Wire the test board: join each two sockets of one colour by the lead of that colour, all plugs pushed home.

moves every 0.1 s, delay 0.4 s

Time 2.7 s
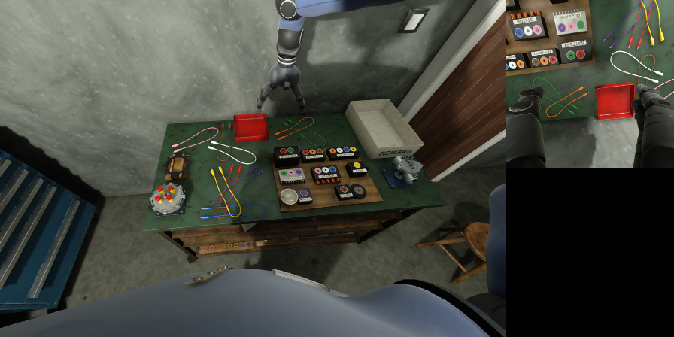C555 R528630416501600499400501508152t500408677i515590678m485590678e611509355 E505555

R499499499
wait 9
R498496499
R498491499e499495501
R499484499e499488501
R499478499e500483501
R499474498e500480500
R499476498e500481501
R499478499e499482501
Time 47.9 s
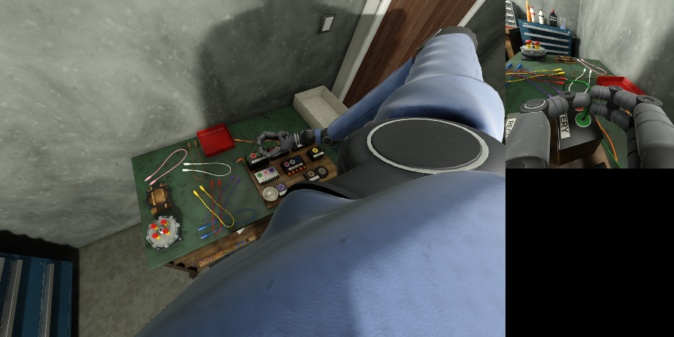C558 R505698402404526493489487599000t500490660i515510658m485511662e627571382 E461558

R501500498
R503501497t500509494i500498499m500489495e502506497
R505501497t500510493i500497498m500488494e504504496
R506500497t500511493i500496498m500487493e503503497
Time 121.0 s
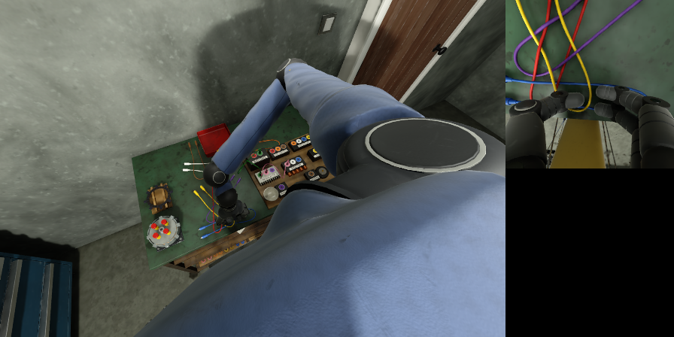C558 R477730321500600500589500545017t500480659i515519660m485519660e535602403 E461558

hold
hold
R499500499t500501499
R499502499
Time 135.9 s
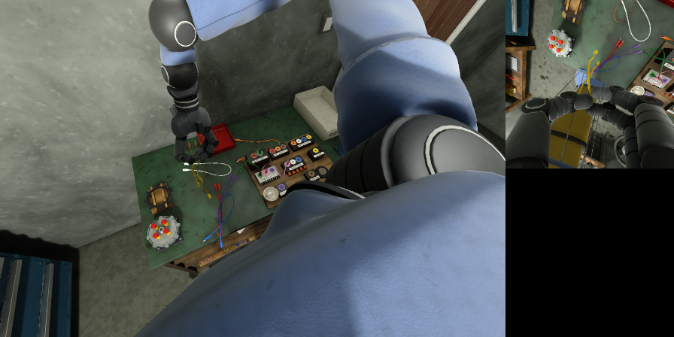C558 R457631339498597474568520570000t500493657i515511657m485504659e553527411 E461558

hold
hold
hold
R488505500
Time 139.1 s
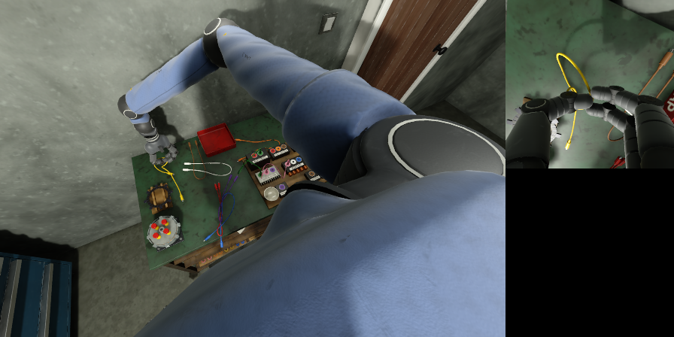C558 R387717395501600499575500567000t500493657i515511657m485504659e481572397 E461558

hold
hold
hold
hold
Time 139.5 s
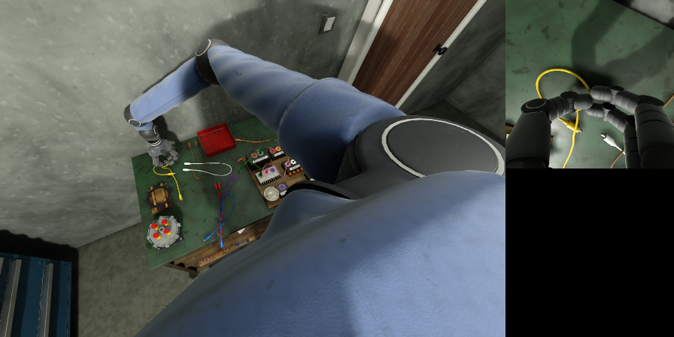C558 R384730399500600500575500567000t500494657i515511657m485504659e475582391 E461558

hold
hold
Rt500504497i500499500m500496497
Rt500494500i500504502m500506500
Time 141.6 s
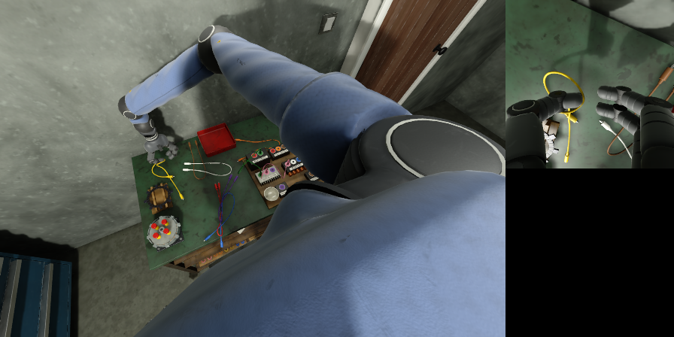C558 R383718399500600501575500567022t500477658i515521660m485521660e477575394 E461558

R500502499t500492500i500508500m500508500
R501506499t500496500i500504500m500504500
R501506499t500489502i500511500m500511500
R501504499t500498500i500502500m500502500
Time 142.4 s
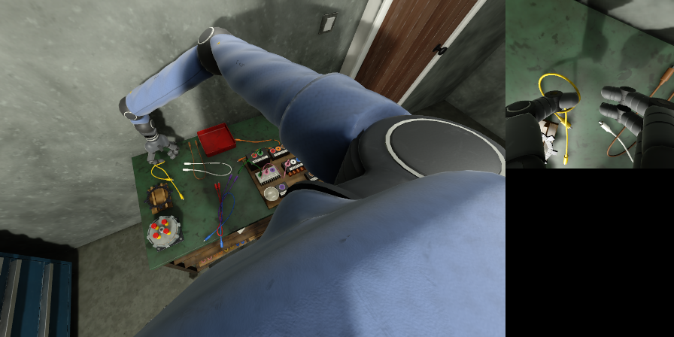C558 R384720399500600500574500567037t500469659i515529660m485529660e477576394 E461558

R501496499i500511505m500511505
R500496499
R498495498t500499499
R497494496t500498499
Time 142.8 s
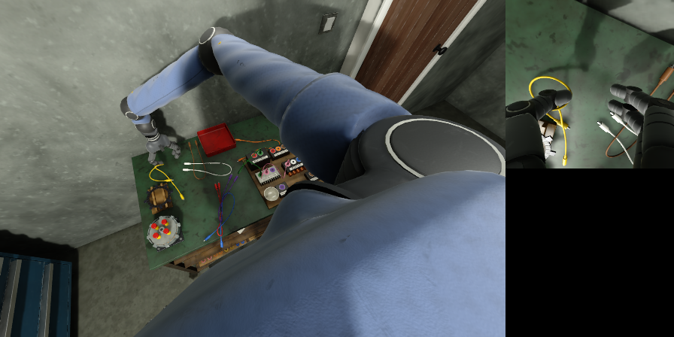C558 R384721400500600500574500567063t500459668i515544673m485544673e478576394 E461558

R496492494
R495490494
R495488495
R495488495
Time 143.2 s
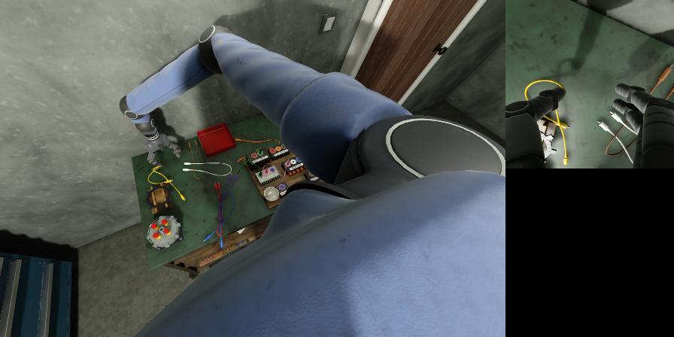C558 R384720400500600500575500567088t500445677i515555678m485555678e478575394 E461558

R496487495
R497488495
R499492497
hold
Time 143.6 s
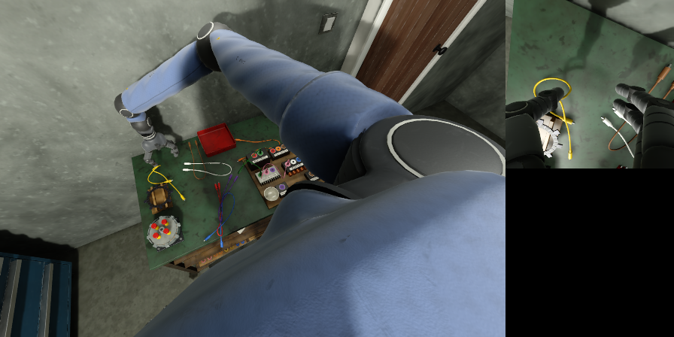C558 R382715398500600500574500567089t500443677i515555678m485555678e477573394 E461558

hold
hold
R512494492t500505500i500496500m500495500e508495505
R526489484500499500500
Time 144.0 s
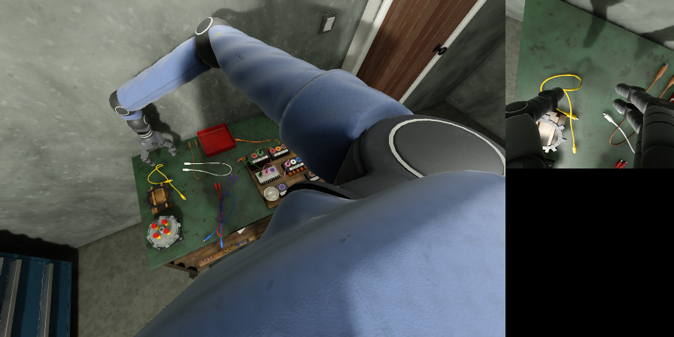C558 R381712397500600500574500567090t500443677i515555678m485555678e476571394 E461558

R540485478t500505500i500496500
R549485473499498500500t500505500i500495500m500495500
R554486470499497499500t500505500i500495500m500495499
R554488469499497499500t500504499i500495499
R553492468499497499500t500503500i500498500m500498500
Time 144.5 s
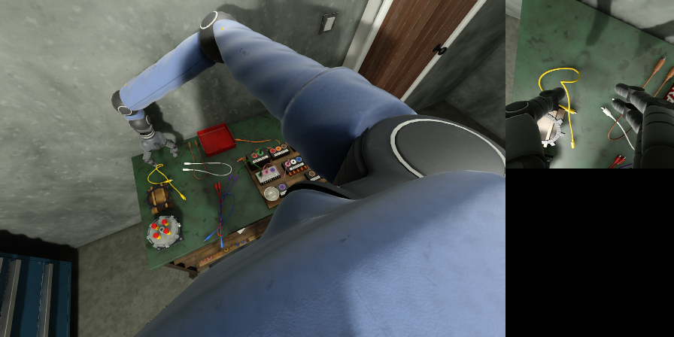C558 R387709394500600501574500567084t500446677i515553678m485552678e482567397 E461558

R553496467499497499500t500510499i500493499m500493499e535496510
R553499467499497499500t500501499i500499499m500499499
R554500467499497499500
R554502468499497499500
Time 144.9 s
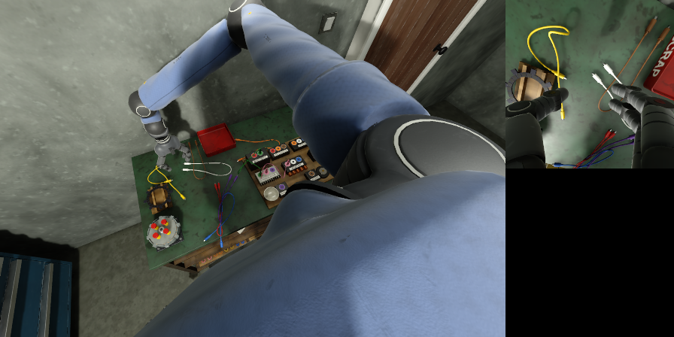C558 R406704384499600501572500570074t500451677i515548678m485547678e500562406 E461558

R549502470500497499500t500498500
R540502474e522503503
R530501480499499499500e517500502
R516500489e511501501
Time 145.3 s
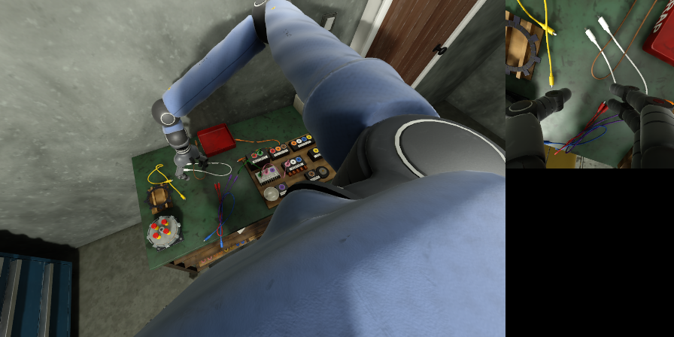C558 R433703368499600500568500573067t500455675i515544677m485544677e517562410 E461558

hold
hold
hold
hold
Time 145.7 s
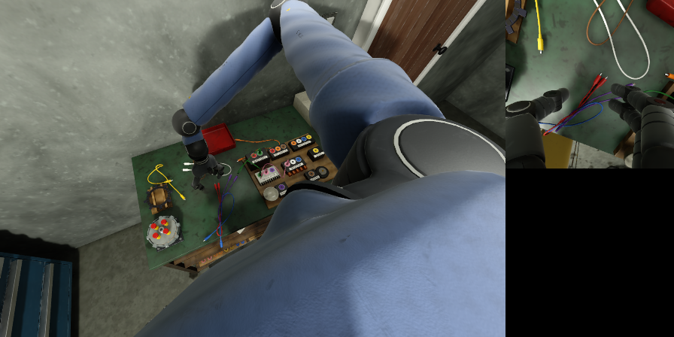C558 R449704358499600501566500575069t500453675i515545677m485545677e527563412 E461558

hold
hold
R502500501500510500500t500506492i500492487m500492487
R504501504500522500500t500510486i500488483m500488483
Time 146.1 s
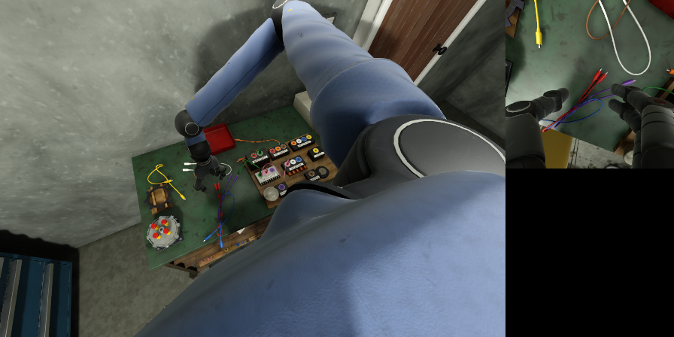C558 R452704357500600500566500575070t500453675i515545677m485545677e528563412 E461558

R506502506500533500500t500511485i500489486m500489486
R506502507500540500500t500509490i500490493m500490494
R506502506500543500500i500490498m500490498e516508500
R506502505501543500500i500494499m500494499e514507500
R505501505501543500500t500502500i500495500m500495500e514509499
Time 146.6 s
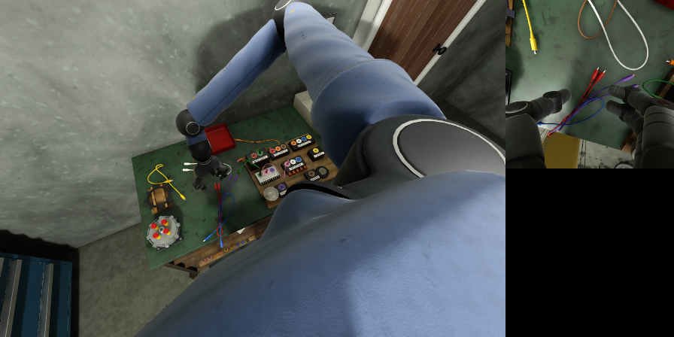C558 R453705358500600500577500564055t500459668i515537667m485537666e530564412 E461558

R504501505500544500500t500505500i500496500m500496500e515510499
R504501504500544500500t500506500e513509499
R505501504500544500500t500505500e514508499
R504501504500544500500t500504500
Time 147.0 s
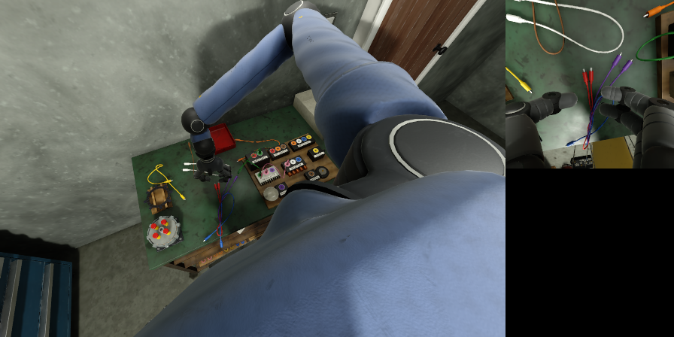C558 R456706361500600500600500504035t500469658i515526660m485526660e536568412 E461558

R505502503500544500500t500500499i500499500m500499500
R504501504500544500500t500503498i500496499m500496499
R504501504500544500500t500501500i500499500m500499500e511507498
R504501504500545500500t500505499i500496499m500496499e510506498
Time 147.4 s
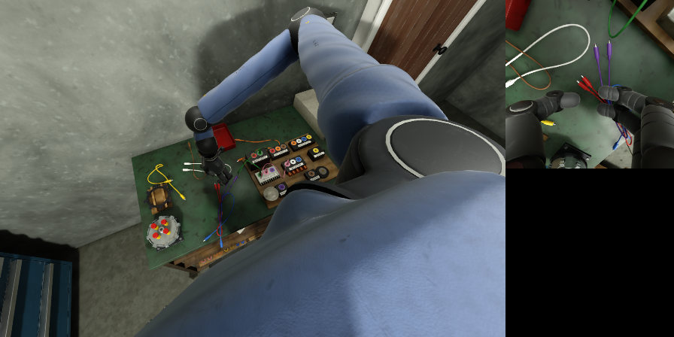C558 R458707364500600500585500447027t500473658i515522660m485522660e542572411 E461558

R504501504500545500500t500500501i500502500m500502500e512507498
R505501504500544500500t500500501m500502501e513507498
R505501504500544500500
R504501504500544500500i500501501
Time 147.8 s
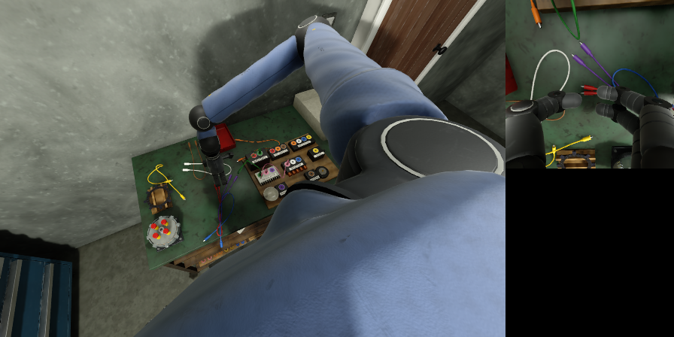C558 R460708366500600500525500403021t500476657i515520660m485520659e547576411 E461558

R504501504500544500500
R505501505500544500500e511507497
R505501505500544500500e510504498
R506502505500544500500e511506497
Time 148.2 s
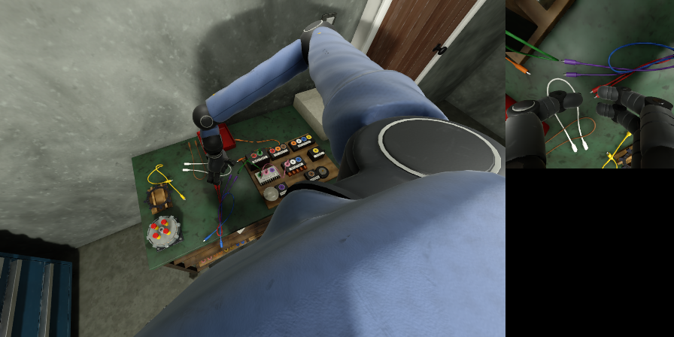C558 R462709369500600500458500409021t500477658i515521660m485521660e552579410 E461558

R506502506500544500500e514506497
R506501507500542500500e513505497
R507502507500537500500
R510504510500523500500
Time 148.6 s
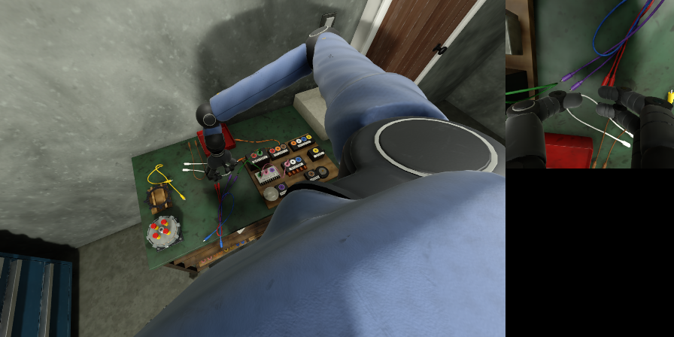C558 R463710371500600500414500449022t500477659i515522660m485521660e556582409 E461558

R512505514500510500500
R508503509501503500500
hold
R500498498500500500500
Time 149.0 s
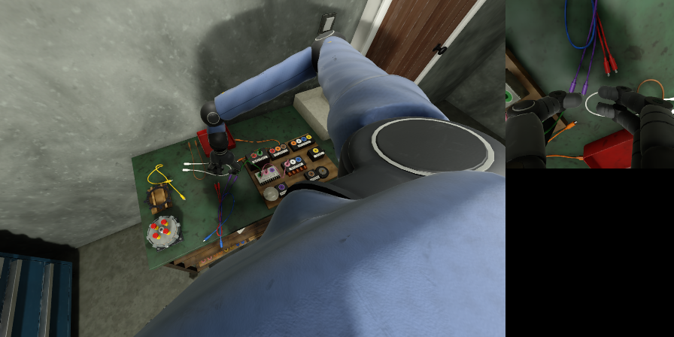C558 R467712375500600500402500519022t500477659i515522660m485521660e561585407 E461558

hold
R500499499
hold
hold
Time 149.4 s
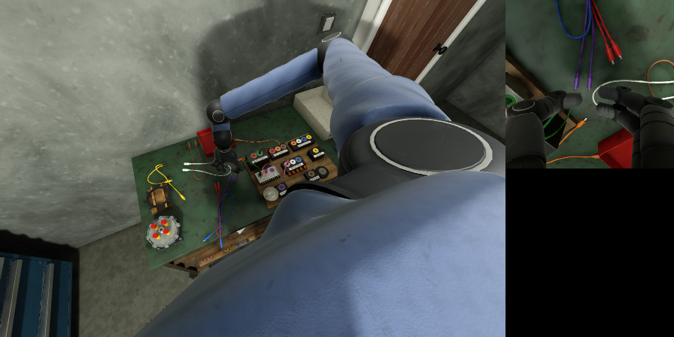C558 R470714379500600500404500528022t500477659i515522660m485521660e565585407 E461558

hold
hold
R497507492499501496500
R495517487498502492500
R493526486498502491500
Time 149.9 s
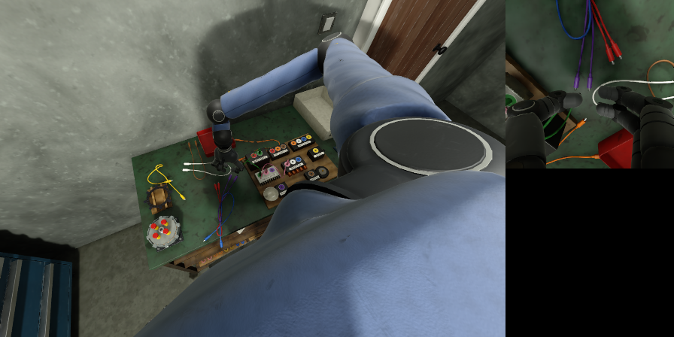C558 R470714379500600500404500528022t500477659i515522660m485521660e566585407 E461558

R494529488498502492500e466517498
R498524492
R500518496500500499500
R502513498
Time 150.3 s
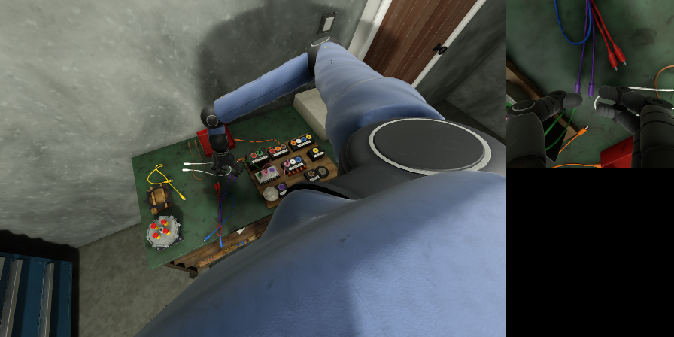C558 R469718377506600498405506529022t500477659i515522660m485521660e558588407 E461558

R500508498
R499504499500500500500
hold
hold
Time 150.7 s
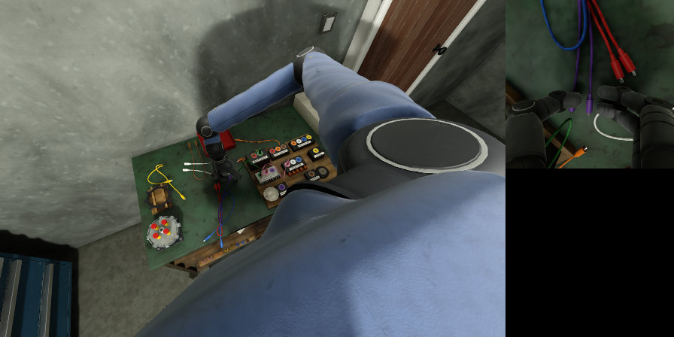C558 R469730373513599496406514531022t500477659i515522660m485521660e549595406 E461558

Ri500502501m500502501
Rm500503501
Rt500499501
Rt500504500i500498501m500498501
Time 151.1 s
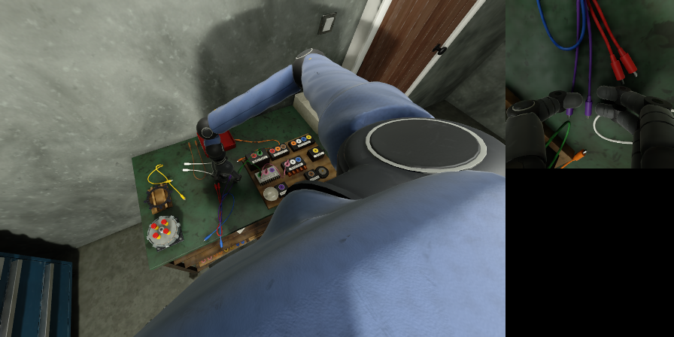C558 R468731374513599496406514531020t500477658i515520659m485520659e548596406 E461558

Rt500505500i500496501m500497501
Rm500497501
Rt500504501i500496501m500496501
Ri500496501m500496501
Rt500503500i500496500
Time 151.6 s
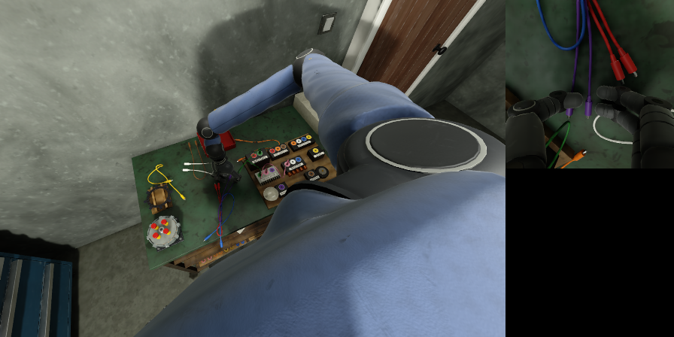C558 R468731374513599496406513531018t500479658i515519659m485519659e548596406 E461558

Rt500501499i500495500m500495500
Rt500499499i500495500
Rt500498500i500495500m500495500
Ri500495500m500501500
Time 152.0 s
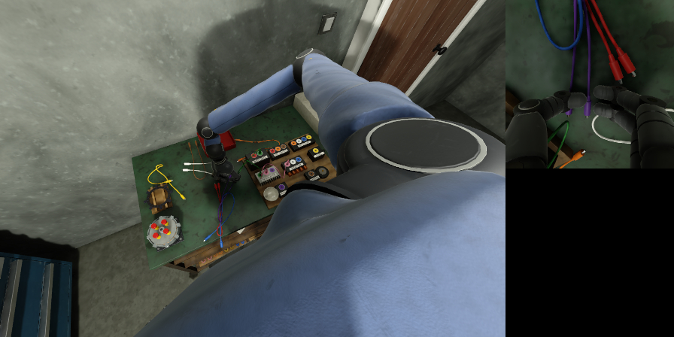C558 R468731374512599496406513531009t500484659i515514660m485517660e549596406 E461558

Ri500495500
Ri500495500
Rt500502500i500500499m500500501
Rt500506497i500498498m500496499
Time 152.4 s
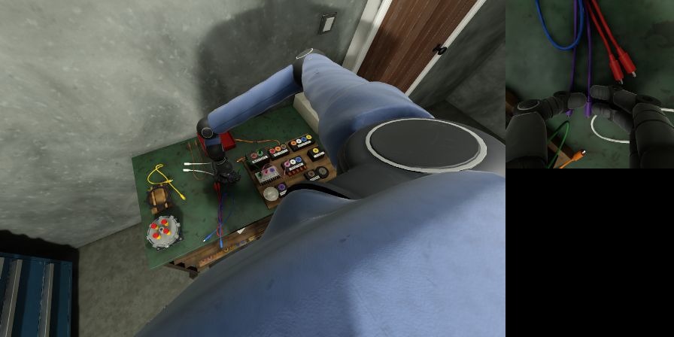C558 R468731374512599496406513530006t500483658i515509660m485514660e549596406 E461558

Rt500510495i500495496m500492497
Rt500511494i500493495m500490496
Ri500493496
Rt500510494i500493496m500490497
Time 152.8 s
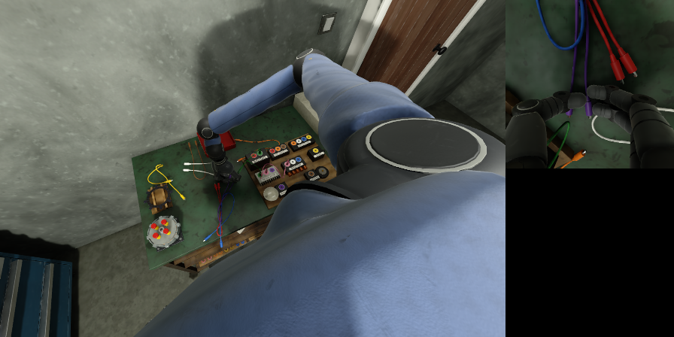C558 R468731374513599496406513531004t500483659i515505660m485515659e549596406 E461558

Ri500492496
hold
Rt500510494m500490496
hold
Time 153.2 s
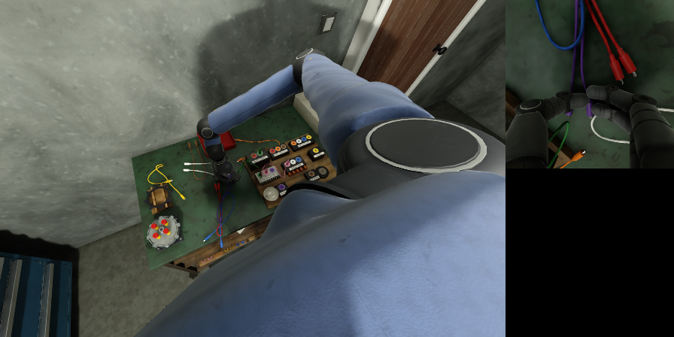C558 R468732374513599496406513530000t500487658i515504658m485514658e549596405 E461558

Rt500511493i500492495
Rm500490496
hold
hold
hold
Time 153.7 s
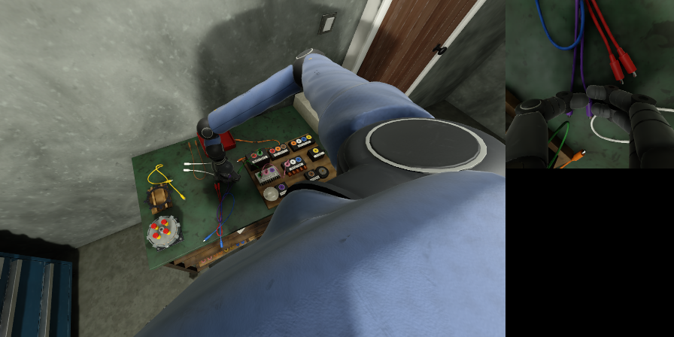C558 R468731374512599496406513530000t500487658i515504659m485513659e549596406 E461558

hold
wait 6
R501501498
R496499499501500502500
R492498501502500506500
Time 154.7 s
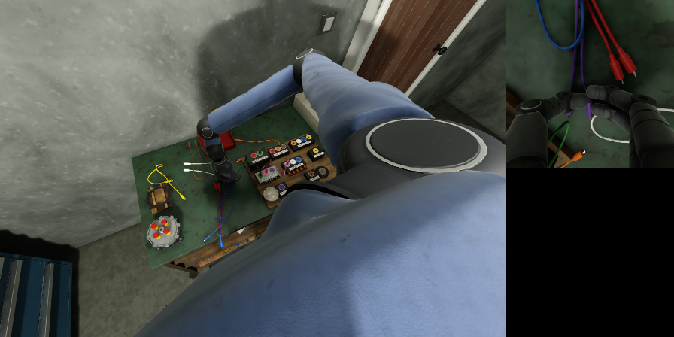C558 R468731374512599496406513530000t500487658i515504659m485513659e549596405 E461558

R491500502502500508500t500511493i500491495
R494501501503500508500
R496501500502500506500
hold
R498498499
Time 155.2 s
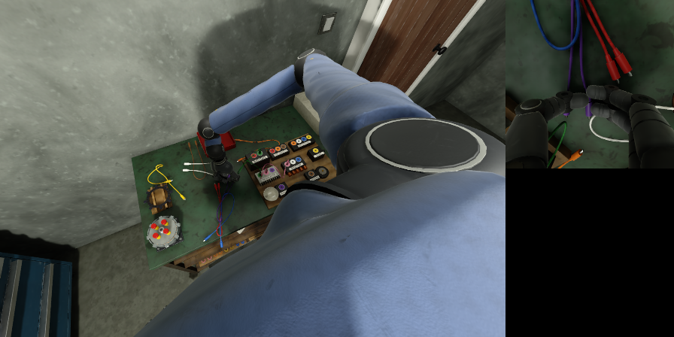C558 R466731374508600498405509531000t500487658i515504659m485513659e551596405 E461558

R499495499
R500491499
R500486498m500491496
R500478497e502487504
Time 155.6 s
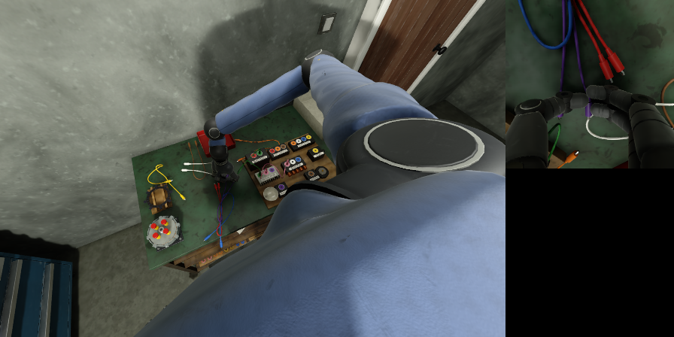C558 R464732375500600500405500531000t500487658i515504659m485512658e555596405 E461558

R499470496t500512493
R497458490
R496448484
R495446477e494476507
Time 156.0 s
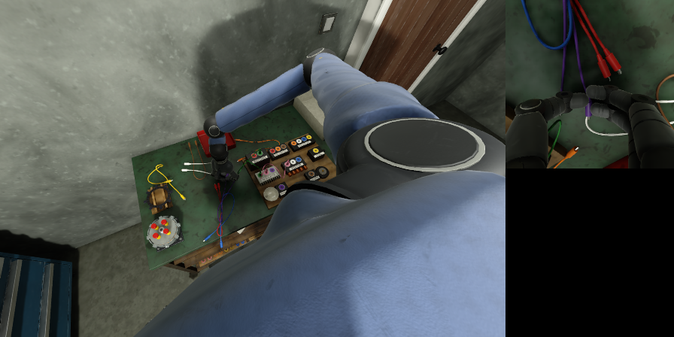C558 R464729375500600500405500531000t500487658i515504659m485512659e557595405 E461558

R494447472e488476507
R492448470e484479506
R492448468e482479506
R493447470e480477505
